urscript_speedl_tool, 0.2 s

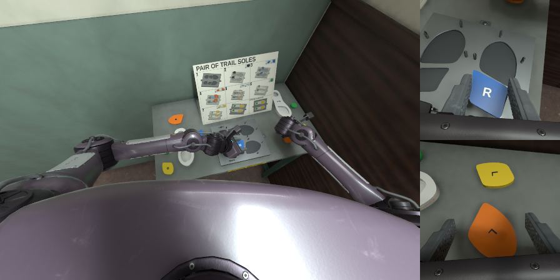R 423 621 362, 61 73 31, 46 0 -89, 87. L 147 602 281, 68 67 31, 42 0 -91, 45. Base. Camera 1533, 0 89 45, 100 0 0

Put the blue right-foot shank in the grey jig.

speedl(in_tool([0.000, 0.000, 0.000, 0.00, 0.00, 0.00]), a=5) # right
rq_move(52) # right
speedl(in_tool([-0.023, 0.033, 0.064, -0.16, -0.01, 0.17]), a=5) # left
rq_move(158) # left
set_base([0.000, 0.000, 0.00])
